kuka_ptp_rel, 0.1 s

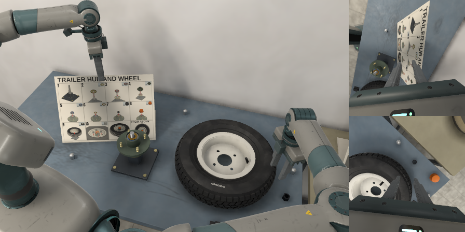R joints 96 54 -104 83 -85 81 -105, 658 -433 169, -1 0 -100, -72 -69 0, 49. L joints 112 46 -106 92 -75 90 -3, 637 316 322, -1 0 -100, 73 68 0, 37. Torso joints 748. Base. Camera -66 -404 1086, 61 33 -72, 49 -87 1

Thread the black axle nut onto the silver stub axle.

R: PTP_REL {A1 -1.44, A2 -0.18, A3 -0.84, A4 -2.85, A5 0.54, A6 -1.99, A7 1.00}
L: PTP_REL {A1 -0.06, A2 0.01, A3 -0.01, A4 0.02, A5 -0.04, A6 -0.06, A7 0.01}
